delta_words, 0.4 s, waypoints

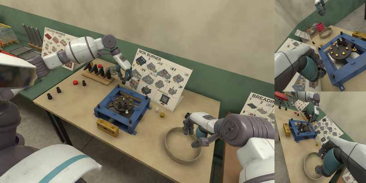R 255 528 318, 0 100 0, -13 0 99, 35, tips 22 30 153, 34 86 155, 9 86 154. L -53 618 796, 0 100 2, -87 -1 49, 8, tips 22 -43 153, 33 -70 155, 9 -73 154. Base. Camera 768, 4 68 74, 100 -6 0

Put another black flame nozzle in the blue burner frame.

R right 0 tipaway 0 open 1t500500500i500501500m500500500 L right 41 up 2 near 127 tipnear 1 cw 21 close 8t502487496i498507498m500507497 B500500500
